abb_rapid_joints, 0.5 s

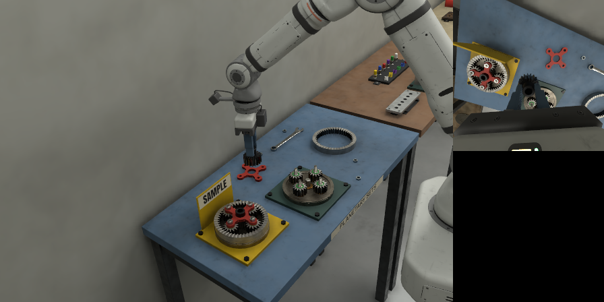R joints 2 29 102 0 50 -13, 591 -16 166, -1 0 -100, 19 -98 0, 25. Torso joints 538. Base. Camera 143 881 814, 42 -73 -54, -89 -44 -11
MoveAbsJ [1.7,28.7,101.7,-0.1,49.8,-12.8], vmax, fine, tool0;
g_MoveTo 24.5;
Set_torso [538.3];
Set_base [0.0,0.0,0.0];

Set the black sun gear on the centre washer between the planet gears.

MoveAbsJ [9.5,19.1,123.3,-0.4,38.1,-23.4], vmax, fine, tool0;
g_MoveTo 19.0;
